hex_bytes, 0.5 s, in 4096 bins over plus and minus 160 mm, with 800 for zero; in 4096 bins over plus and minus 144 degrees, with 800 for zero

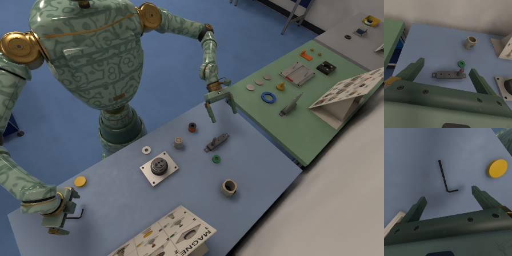R -352 796 144, 0 100 0, -1 0 100, 110. L 223 695 558, 41 56 -71, -87 1 -50, 110. Base. Camera 855, 9 82 56, 99 -10 0

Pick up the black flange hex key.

8237F68798008008005877FD8077FF8027FF7F800B800800800
